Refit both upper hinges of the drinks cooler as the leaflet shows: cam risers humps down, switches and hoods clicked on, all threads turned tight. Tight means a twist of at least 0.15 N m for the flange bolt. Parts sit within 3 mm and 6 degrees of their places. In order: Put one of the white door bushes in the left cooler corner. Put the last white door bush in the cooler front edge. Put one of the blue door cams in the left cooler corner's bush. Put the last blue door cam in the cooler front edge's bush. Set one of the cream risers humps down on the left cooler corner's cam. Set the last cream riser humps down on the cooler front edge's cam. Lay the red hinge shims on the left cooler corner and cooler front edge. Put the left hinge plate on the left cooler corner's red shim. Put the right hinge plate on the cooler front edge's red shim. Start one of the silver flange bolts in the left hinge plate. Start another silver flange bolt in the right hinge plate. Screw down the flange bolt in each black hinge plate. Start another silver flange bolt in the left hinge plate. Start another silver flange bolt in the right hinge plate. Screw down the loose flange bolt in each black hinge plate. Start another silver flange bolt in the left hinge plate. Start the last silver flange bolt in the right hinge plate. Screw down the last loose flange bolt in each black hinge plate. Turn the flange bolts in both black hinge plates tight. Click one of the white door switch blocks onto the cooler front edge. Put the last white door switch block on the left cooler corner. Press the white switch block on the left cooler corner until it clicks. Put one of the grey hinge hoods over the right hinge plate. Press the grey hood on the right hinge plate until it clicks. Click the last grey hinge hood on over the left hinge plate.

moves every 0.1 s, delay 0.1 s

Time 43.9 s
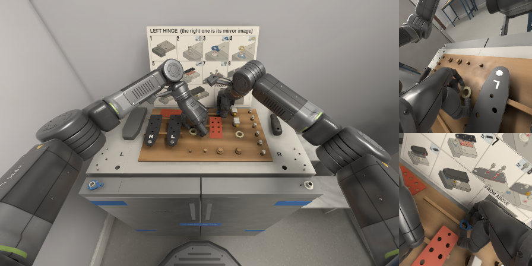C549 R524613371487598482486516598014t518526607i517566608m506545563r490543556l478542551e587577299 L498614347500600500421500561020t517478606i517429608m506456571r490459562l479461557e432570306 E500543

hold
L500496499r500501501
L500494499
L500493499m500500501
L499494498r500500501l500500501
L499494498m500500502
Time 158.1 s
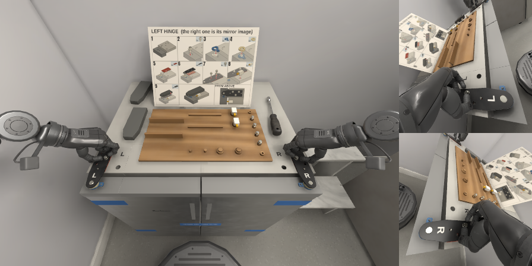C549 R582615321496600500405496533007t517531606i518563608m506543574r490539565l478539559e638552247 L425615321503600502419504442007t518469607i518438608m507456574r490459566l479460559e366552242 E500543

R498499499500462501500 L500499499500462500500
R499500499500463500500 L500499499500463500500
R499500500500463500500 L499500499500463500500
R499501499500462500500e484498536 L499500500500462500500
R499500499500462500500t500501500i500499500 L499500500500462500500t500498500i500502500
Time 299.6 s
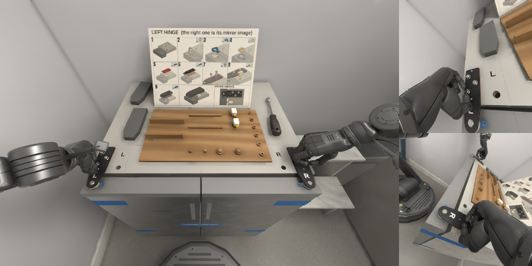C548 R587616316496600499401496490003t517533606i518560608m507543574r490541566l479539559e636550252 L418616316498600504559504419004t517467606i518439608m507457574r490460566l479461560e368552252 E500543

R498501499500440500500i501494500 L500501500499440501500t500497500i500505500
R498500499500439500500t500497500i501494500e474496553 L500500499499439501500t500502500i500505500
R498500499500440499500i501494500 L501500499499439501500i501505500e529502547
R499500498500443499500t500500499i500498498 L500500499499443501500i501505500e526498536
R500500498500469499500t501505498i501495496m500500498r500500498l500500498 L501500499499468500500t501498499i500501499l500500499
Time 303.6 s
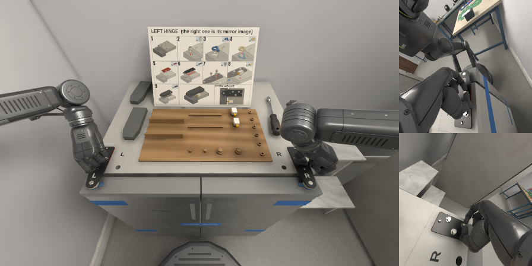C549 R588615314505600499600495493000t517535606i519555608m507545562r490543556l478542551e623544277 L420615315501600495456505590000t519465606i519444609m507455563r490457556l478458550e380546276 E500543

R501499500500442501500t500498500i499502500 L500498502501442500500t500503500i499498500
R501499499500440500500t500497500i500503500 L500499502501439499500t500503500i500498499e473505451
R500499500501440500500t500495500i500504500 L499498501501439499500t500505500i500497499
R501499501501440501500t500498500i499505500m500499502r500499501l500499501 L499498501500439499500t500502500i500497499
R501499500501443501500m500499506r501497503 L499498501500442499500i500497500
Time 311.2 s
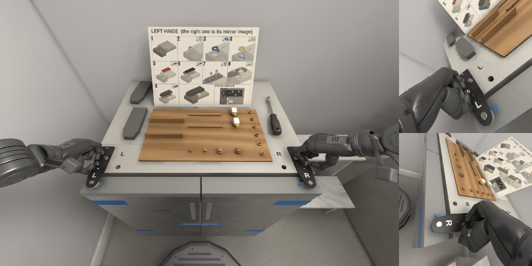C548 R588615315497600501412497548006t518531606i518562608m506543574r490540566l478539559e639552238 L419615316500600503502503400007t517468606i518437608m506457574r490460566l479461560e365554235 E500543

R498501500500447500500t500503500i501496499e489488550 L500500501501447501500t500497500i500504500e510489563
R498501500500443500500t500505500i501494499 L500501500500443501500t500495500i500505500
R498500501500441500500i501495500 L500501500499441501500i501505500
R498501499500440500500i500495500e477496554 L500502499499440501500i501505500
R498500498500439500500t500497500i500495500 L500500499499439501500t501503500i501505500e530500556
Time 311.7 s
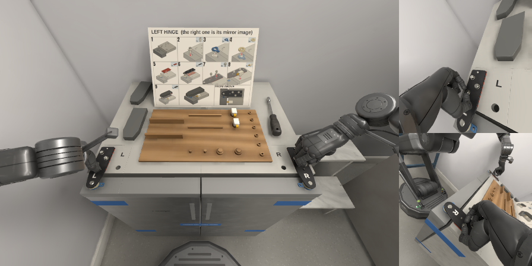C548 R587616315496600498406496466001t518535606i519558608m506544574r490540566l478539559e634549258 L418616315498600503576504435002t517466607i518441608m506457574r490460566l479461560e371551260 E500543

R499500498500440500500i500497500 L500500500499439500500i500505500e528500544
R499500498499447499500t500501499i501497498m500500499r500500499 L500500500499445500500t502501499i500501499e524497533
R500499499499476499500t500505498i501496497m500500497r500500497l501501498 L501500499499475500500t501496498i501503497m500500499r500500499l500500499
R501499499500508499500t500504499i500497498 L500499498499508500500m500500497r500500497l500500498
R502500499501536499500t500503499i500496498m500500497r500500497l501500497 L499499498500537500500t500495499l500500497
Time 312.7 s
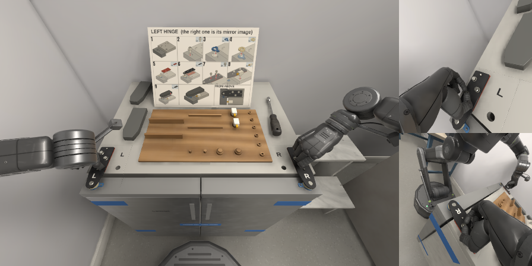C548 R587616315497600498408496461000t517535606i519555608m506544568r490541561l479540555e633549260 L419616316497600502577503436000t519466607i519446607m506456569r490460561l479461556e372549262 E500543

R502500499501552500500t502508496m500501498r500501498 L499500499501555500500m500500497r500499498
R502500499501547500500i502491495m500501498r500501498l500501498 L499500499501550500500t499492495i501507496r500499498l500499498
R502500498500543500500 L499500499501545499500i501508496m500499498r500499498
R502500498500540500500t501509495m500500498r500501498l500501498 L499500499501542499500
R501500497501538500500 L499500499501539499500t500492496i502509496m500499498r500499498l500499498
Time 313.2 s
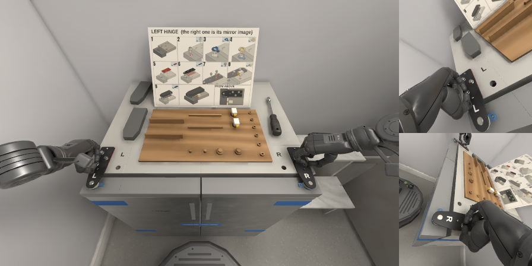C548 R588616316497600501413497550000t518535606i520555608m506545565r490542558l478541552e640553235 L419616316501600503489503401000t518465606i519445607m506456565r490459558l479459553e364554231 E500543

R501500497501536500500 L498500500501538500500
R501500497500536500500 L498501500501538500500
R501501497500536500500 L499501500500538500500i501509495m500500499r499499499
R500501497500536500500 L499501500500537500500
R500501497500536500500 L499501500500539499500
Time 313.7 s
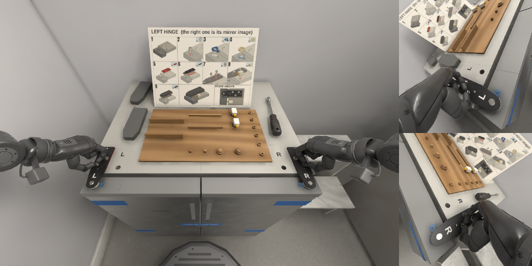C548 R588616316498600503452497588000t518536606i520556609m506544564r490543557l478542551e640554228 L419616317502600503436503423000t518465606i520444608m506455563r490458556l478458551e364554231 E500543

R500501497500539500500 L499501500500541499500e502494528
R499500497501540500500 L499501500500543500500
R500500497501544500500 L499501499501547500500e507490541
R500500497501549500500e495495547 L499501499501552500500
R499500498501545500500 L499500499500548499500
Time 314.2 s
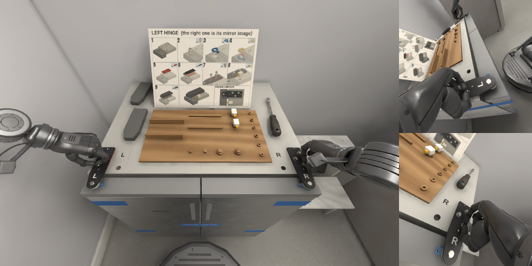C548 R589616315501600503525497597000t518536606i520556608m506544564r490543557l478542551e639553240 L420616317504600500400504493000t517464606i519444608m506455563r490457556l478458551e368550251 E500543

R499499498501527500500 L499500500499529499500
Rt502508496i500490494m500501499r500500499
hold
R499500499501501500500 L499500499501500500500
R499500499 Li501510494
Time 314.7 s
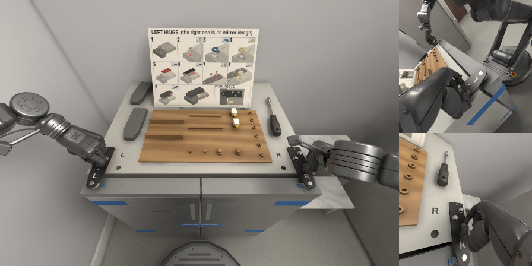C548 R589616315503600503555496583000t518535606i518556608m506545563r490543556l478542551e637552248 L420616316504600498404505528000t518464606i519444608m506455563r490457556l478458551e370549258 E500543

hold
R499500499500500501500t502507497i502491495 Lt501494497i502509495
R499499499t501503499i501496498 Lt500498499i501504498
R499498499500498501500t500499500i500501500 L498499500t500501500i500499500
R499498499501483500500 L498498500500492500500
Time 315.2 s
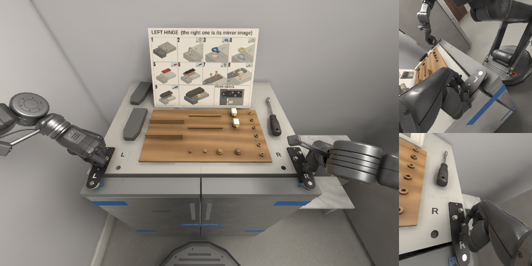C548 R589616315503600503556496583000t518535606i519556608m506545563r490543556l478542551e637552248 L420616316504600498404505528000t517465606i519444608m506455563r490457556l478458551e370549258 E500543

R499498500501463500500t500498500i500502500 L498498500500482499500t500503500i500498500
R499498500502452500500t500496500i499504500m500500501r500500501l500500501 L499498500500477498500t500503500i500498500
R500498500502454501500t500496500i499506500 L499498499500478499500t500504500i499496499
R500498500501458501500t500498500m500499505r500498503l500500503 L500499500500481499500t500502500
R500498502501460501500m500500506r500497504l501498505 L500500501500484500500i499496500m500501505r500501502l501502502
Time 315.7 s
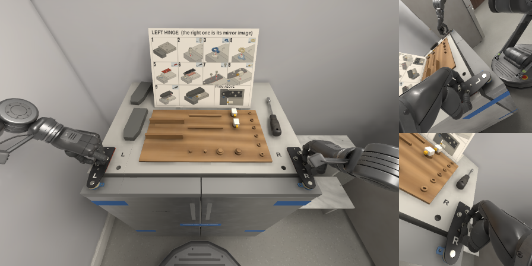C548 R588616315500600504496496600007t518531606i518561608m506545563r490543557l478542552e640554229 L420615317506600499400506498006t517468606i518440608m506455563r490457556l478458551e367551249 E500543

R500499502501462501500m500500506r500498506l500499503 L500500501500491500500t500500501i500498500m500502507r500502506l501502505
R500499502501463501500i500500499m500500505r500500504l501497504 Lm500501508r500501504l500501504
R500499501501463500500m500499504r500499503 Lm500500506r500501503l500501503
R499499501501462500500m500499504r500500502l501499503 Lm500500504r500500502l500500502
R498499501500461500500r500500502 Lm500500502
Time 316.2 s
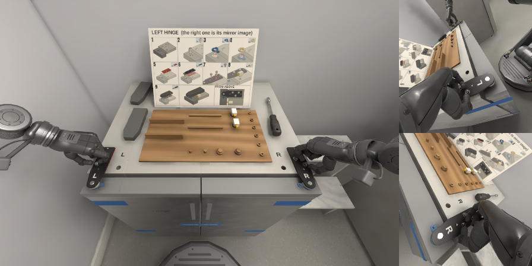C548 R588616316497600504436495577007t518531606i518563608m506544572r490540563l479538557e640554229 L420615317506600500401506487007t517469607i518437608m506457572r490459561l478460556e367551247 E500543

R498499501500459501500 Lm500500502r500500502l500500502
R498499500500452501500r500500502l500500501e497495539 Lr500500502
R498500499500444500500 Lr500500502l500500502
R498498500500438500500e486491560 Lr500500502l501500502
R498499499500436500500
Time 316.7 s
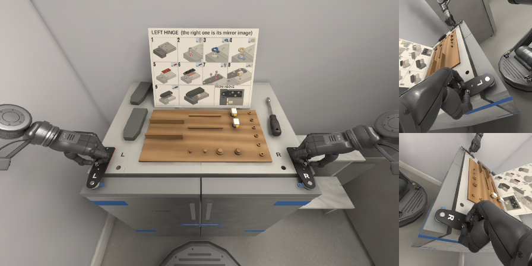C548 R587616316495600501401495516007t518531606i518563608m506544574r490540566l479539559e638552244 L420615317506600500401506487007t517469607i518437608m506457574r490459564l478461558e366551247 E500543

R498499499500437500500
R498500498500437500500e473495556 Lr500501501
R499500498499437500500
R500499498500437499500e473493541
R500499498500453499500
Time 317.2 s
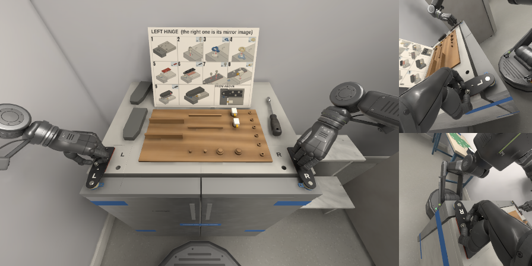C548 R587615315496600495440494420007t518531606i518563608m506544574r490540566l479539559e627549271 L420615316506600500401506487007t517469607i518437608m506457574r490460566l479461560e367551246 E500543

R501499498500476499500
hold
hold
hold
hold
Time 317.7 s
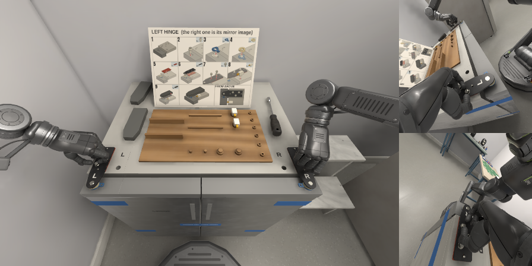C548 R587615314499600494478494403007t518531606i518563608m506544574r490540566l479539559e622548278 L420615316506600500401506487007t517469607i518437608m506457574r490460566l479461560e367551247 E500543

R500501500500498500500 L501501499501499500500
R499503500500496500500t500502500i500497500 L502502499t500497500i500503500
Rt500504500i501495500 L502502499500499500500t500495500i500505500
R500501499 L501500499
Rt499504500i500495500 Li501505500
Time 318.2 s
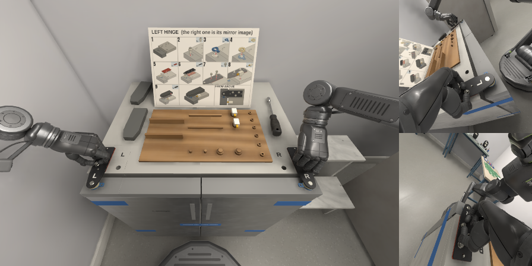C548 R587616315499600494482494402002t518535606i519559608m506544574r490540566l479539559e622549279 L420616317506600500401506486002t517465607i518441608m506457574r490460566l479461560e367551246 E500543

Ri500495500 Lt500503500i500505500
Rt500497500 Li501505500
Rt501501499i501496498 Lt501497497i501505497m500500499
Rm500500499r500501499l500500499 Lt502485491i503513490m500500497r500500497l500500498
Rt500504499m500500498r500501498 Lt504476485i505520483
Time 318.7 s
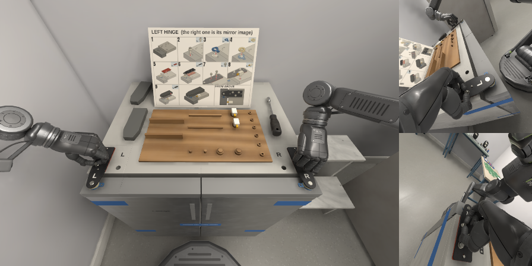C548 R587616315499600494482494402000t518534606i519555608m506544574r490540566l479539559e622549279 L420616316506600500401506486000t517466606i519444608m506457573r490460566l479461559e367551246 E500543

Rl500501498 Lt503476484i505522481m500500497r500500497l501500497
Rt500503499i501496498r500500498 Lt503479487i505521484m500500497r500500497l501499497
Lt501482490i504518487m500500497r500500497
Rm500500499 Lt500485492i503516489m500500497r500500497l500500498
Lt500483490i504518487m500500497r500500497l500500498
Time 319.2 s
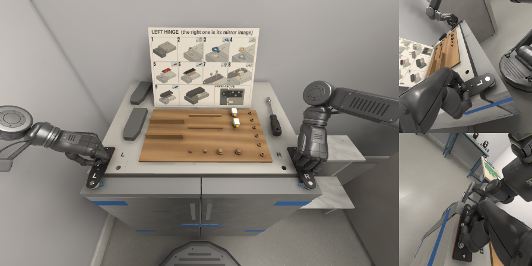C548 R587616315499600494482494402000t518535606i519556608m506544572r490541563l478540557e622549279 L420616317506600501401506486000t519464606i519444608m507457568r490460561l479460555e367551246 E500543

Lt501480487i505521484m500500497l500500498
Rt500504498i500494497m500500499r500500499 Lt502478485i505523482m500500497r500499497l500499498
Rt500506498i500493497l501500499 L501500499500505500500t502475482i506525478m500500497l500499498
L501500499500515500500m500499498l500499498
Rt501507497i502492496m500500499 L501500499500523500500m500499498r500499499
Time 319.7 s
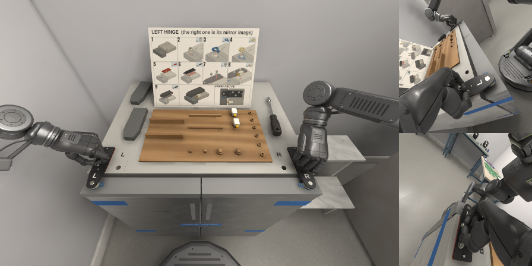C548 R587616315499600494482494402000t518535606i519555608m507544570r490541563l479540557e622549279 L420616317506600500401506490000t519464606i518444609m507457564r490459557l478459552e367551247 E500543

L501500499500526500500m500499499l500499499e508494526
Rt501509496i502491495r499501499l500500499 L501500499500526500500
L501500499500526500500r500498499
Rt500510495i501490494m500500499 L501500499501526500500
L501500498501526500500
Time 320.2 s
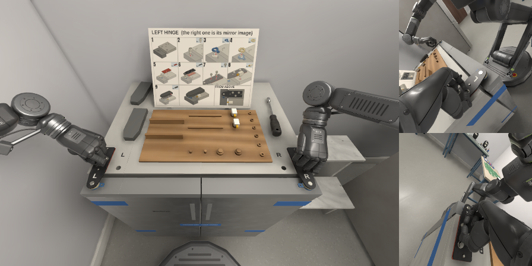C548 R587616315499600494482494402000t518535606i520556608m507544570r490541562l479540556e622549279 L420616317506600497406507533000t519464606i518444609m507455563r490458556l478458551e371550259 E500543

Rt501511494i502489493r500500499 L501500498500521500500
hold
L500500498500504500500
Rt503512493i503487492m500500499l500500499
hold
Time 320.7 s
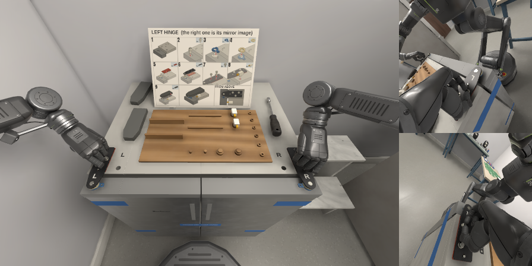C548 R587616315499600494482494402000t517535606i519556608m507544568r490541561l478540555e622549279 L421616316505600496416506554000t520464606i518444609m507455563r490457556l478458551e374550266 E500543

Rt503514492i503486491r500500499
R500500499500503500500
R500500499500509500500 Li507526477
R501500499500514500500t503516491i503485490m500500499r500501499l500501499
R501500500500517500500
R501500499500517500500t503517490i503484489
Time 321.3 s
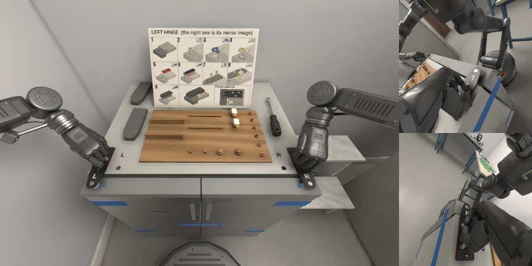C548 R587616315499600494469494405000t516535606i519556608m507544567r490541560l478540554e623549277 L421616316505600496416506554000t520464606i518444609m507455563r490457556l478458551e374550266 E500543

R501500499500517500500
R501500499500517500500t504518489i503483488m500500499r500500499
R501500499500517500500
R501500499500517500500t505519488i503482487l501500499e507499490
R501500499500517500500 L500500498e501496502
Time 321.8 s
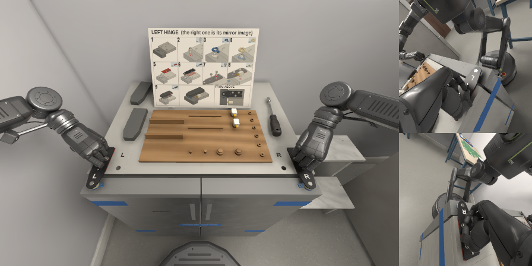C548 R587616315497600495441494419000t516536606i519556608m507544566r490542559l478541553e627550272 L421616316505600496416506554000t520464606i518444609m507455563r490457556l478458551e374549266 E500543

R501500499500517500500t506520487i504481486m500500499 Le501496502
R501500499500517500500
R501500499500517500500
R501500499500517500500t506521486i505480485m500501499r500501499
R501500499500514501500t506522485i505479485
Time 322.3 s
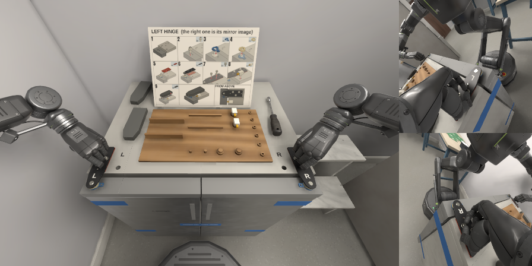C549 R587616315496600496421494439000t516536606i519556608m507544565r490542558l479541553e631550266 L421616316505600496416506554000t520464606i518444609m507455563r490457556l478458551e374548266 E500543

Lt500475482i507526476
R501500498500503500500t506523484i505478484l500501499
Rt507523483i506478482r500500499
hold
Rt507525482i506477482m500500499 L500500498500502500500
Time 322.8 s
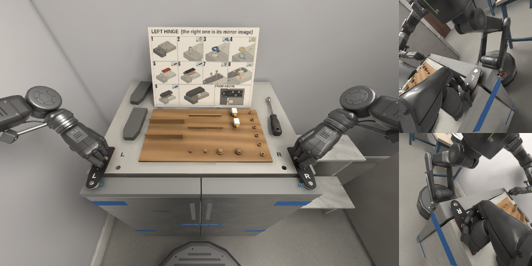C549 R587616315495600496417494444000t515536606i519556609m507545565r490542557l478542552e631550264 L421616316505600496416506554000t519464606i518444609m507455563r490457556l478458551e374548266 E500543

L500500498500510500500
Rt507525481i506476481 L500500498500519500500
Rt507526480i506476480r500501499 L501500498500524500500
L500500498500523500500
Rt508527479i507475479m500500499l500500499 L500500498500515500500
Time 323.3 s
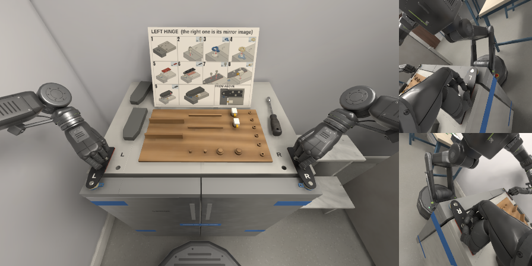C549 R587616315495600496417494444000t515536607i519556609m507545564r490543557l478542552e631550264 L421616316504600495432507573000t519464606i518444609m507455563r490457556l478458551e377548270 E500543

hold
L500500498501502500500
hold
hold
R500500498t504515491i503486491 L500499498t499486492i504516489
R500498498t499500500i500499500 L500498498500500500500t500500499i500501500
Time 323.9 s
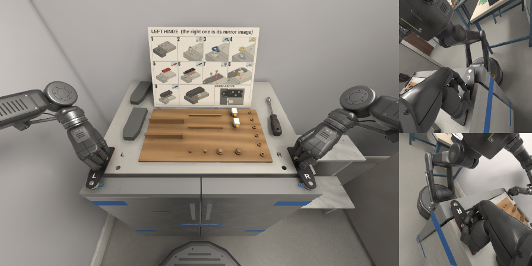C549 R587616315495600496417494444000t516536607i518556609m507545563r490543556l478542551e631550264 L421616316504600495439506579000t519464606i518444609m507455563r490457556l478458551e378548273 E500543

R500495499500499500500t500499500i500501500 L500495499500494500500t500501500i500499500
R499492500501497499500t500498500i500502500 L500493499501485501500t500502500i500498500
R494491504503493497500t501497500i500503500 L501492500501474501500t500502500i499496500e489496481
R489494508503490496500t501494500i499507499m500499504r500499502l500499501 L502494501501465501500t500505500i499493500m500501503r500502502l500501502
R486497511504488496500t501497500m500499506r500498506l501498505 L502496504501461502500t499503500i499495499m500500506r500501504
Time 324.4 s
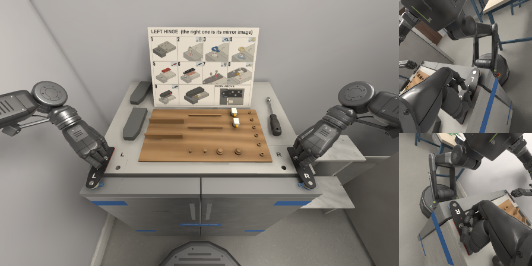C548 R585613317499600499422498437004t516533607i518559609m507545563r490543557l478542551e629549268 L421613316503600497417504555004t519467606i518440609m507456563r490457556l478458551e374547266 E500543

R488501511504488496500t501499500i499504499r500499504l500499504 L502498504501460502500i500497499m500500507r500503505l501502506
R492504507503491497500i500501500m500500506r500497504l500499503 L503498504501460502500m500500506r500501506l501501503
R496506503502495498500t501500500m499500506r500498504l500500502 L504498503501459502500t499500500m500501505l501502504
R499504500501498499500r500499505 L504498504501459502500m500501504r500500504l501501503
Rl500500502 L504498504500460502500
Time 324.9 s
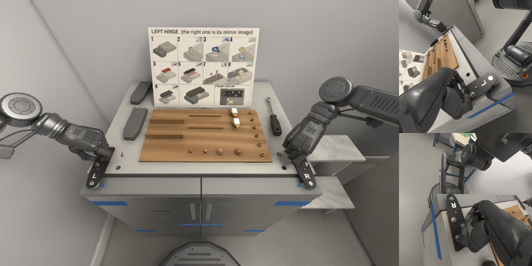C548 R582615320503600503431505428007t517531607i518563608m506543573r490540564l478540556e626549273 L423613319500600500401500488007t518468606i518437608m507457573r490460564l479461557e368550250 E500543

Rm500500501l500500502 L504499504499460502500r500500502l500500502
L504500504499459502500
L504501504499459502500l500500501e496500486
Rl501500501 L503501504499461501500e498499492
L502503503499469501500e499499497
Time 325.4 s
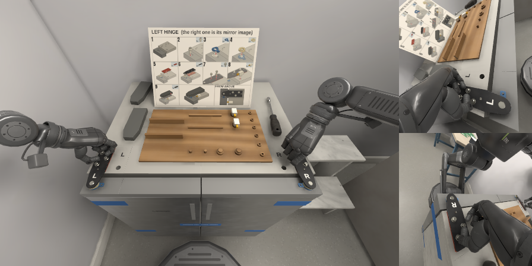C548 R582615321504600503431504428007t517531607i518563608m506543574r490540566l478540558e626549273 L424614321498600497427496432007t518468606i518437608m507457574r490460566l479461559e366551243 E500543

L501505501500477501500
Rl500499501 L501503500500487501500
L501501499500495500500
hold
hold
